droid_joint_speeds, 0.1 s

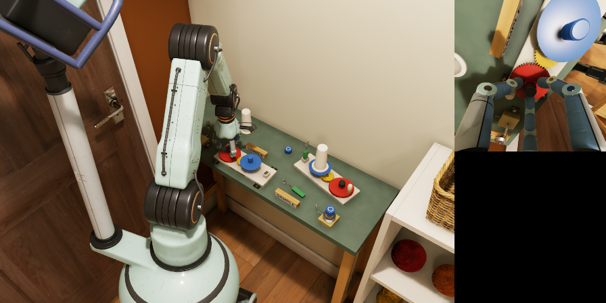R joints -8 28 117 -3 27 -150, 407 60 46, 0 0 -100, -94 33 0, 29, tips 0 -23 147, 19 11 146, -20 11 146. Torso joints 266. Camera -491 -407 1100, 61 32 -73, 39 -92 -8

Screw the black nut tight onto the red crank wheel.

[0.00, 0.00, 0.00, 0.00, 0.00, -0.79, 0.86, 0.000, 0.025, 0.000, -0.022, -0.011, -0.001, 0.020, -0.010, 0.000, 0.000]
